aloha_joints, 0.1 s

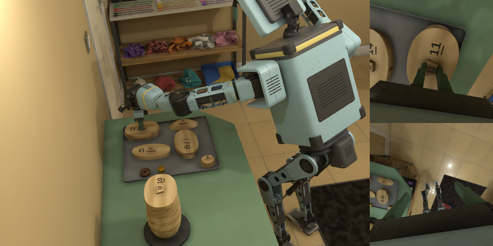R joints 140 19 -77 75 -73 115 -118, 513 -102 462, 0 0 -100, 0 -100 0, 110. L joints 94 53 -73 47 81 -80 52, 568 566 54, 0 0 -100, 86 -52 0, 25. Torso joints 408. Base. Camera -1004 1352 1395, 66 -44 -61, -60 -79 -8
[1.633, 0.921, -1.267, 0.819, 1.411, -1.394, 0.904, 0.23, 2.440, 0.329, -1.346, 1.301, -1.266, 2.000, -2.060, 1.00, 0.408, 0.000, 0.000, 0.000]

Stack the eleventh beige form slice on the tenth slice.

[1.643, 0.932, -1.263, 0.839, 1.408, -1.410, 0.914, 0.00, 2.440, 0.331, -1.346, 1.303, -1.266, 2.000, -2.059, 1.00, 0.408, 0.000, 0.000, 0.000]
